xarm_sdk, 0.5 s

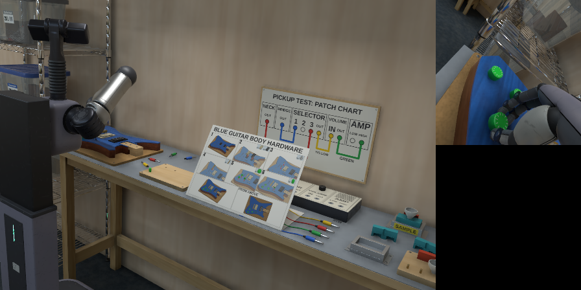R 347 213 70, -2 -1 -100, 36 93 -1, 15, tips 12 24 104, 20 54 105, 4 51 104, -8 36 47. Base. Camera -936 -1417 655, 80 52 -28, 56 -82 8
arm.set_servo_cartesian([346.8, 213.4, 69.7, -179.1, -0.8, 159.0])
arm.set_gripper_position(162)
arm.move_thumb(11.8, 24.2, 104.1)
arm.move_index(19.7, 53.6, 105.3)
arm.move_middle(4.1, 50.9, 104.3)
arm.move_ring(-8.4, 35.8, 47.2)
base.move(0.0, 0.0, 0.0)

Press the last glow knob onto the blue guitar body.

arm.set_servo_cartesian([344.3, 187.9, 103.5, -179.2, -0.7, 158.9])
arm.set_gripper_position(257)
arm.move_thumb(11.6, 20.1, 104.4)
arm.move_index(19.8, 58.3, 105.6)
arm.move_middle(3.5, 56.0, 104.5)
arm.move_ring(-8.3, 35.1, 47.4)
base.move(-0.1, 0.1, 0.0)
